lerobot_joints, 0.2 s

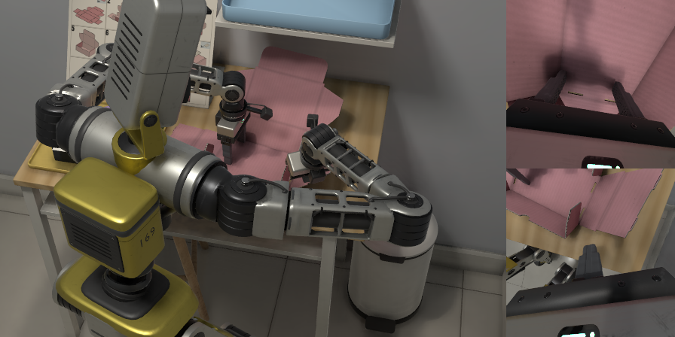R joints 80 63 -94 128 69 -61 20, 397 -169 122, 30 28 -91, 74 -67 4, 0. L joints 75 22 -98 79 79 -75 -20, 480 90 15, 0 0 -100, -98 -18 0, 79. Torso joints 375. Base. Camera -767 -771 1457, 59 38 -71, 53 -85 -1
{"right_j1.pos": 79.9, "right_j2.pos": 63.1, "right_j3.pos": -93.5, "right_j4.pos": 127.7, "right_j5.pos": 68.6, "right_j6.pos": -60.9, "right_j7.pos": 20.5, "right_grip.pos": 0, "left_j1.pos": 75.2, "left_j2.pos": 22.2, "left_j3.pos": -97.9, "left_j4.pos": 78.8, "left_j5.pos": 78.8, "left_j6.pos": -74.5, "left_j7.pos": -20.4, "left_grip.pos": 72, "t1.pos": 375.3, "forward.pos": 0.0, "left.pos": 0.0, "turn_left.pos": 0.0}

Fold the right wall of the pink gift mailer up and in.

{"right_j1.pos": 80.3, "right_j2.pos": 56.1, "right_j3.pos": -93.3, "right_j4.pos": 124.9, "right_j5.pos": 71.8, "right_j6.pos": -62.3, "right_j7.pos": 14.0, "right_grip.pos": 36, "left_j1.pos": 74.6, "left_j2.pos": 19.3, "left_j3.pos": -98.4, "left_j4.pos": 76.8, "left_j5.pos": 78.5, "left_j6.pos": -74.0, "left_j7.pos": -24.3, "left_grip.pos": 72, "t1.pos": 374.5, "forward.pos": 0.0, "left.pos": -0.1, "turn_left.pos": 0.0}
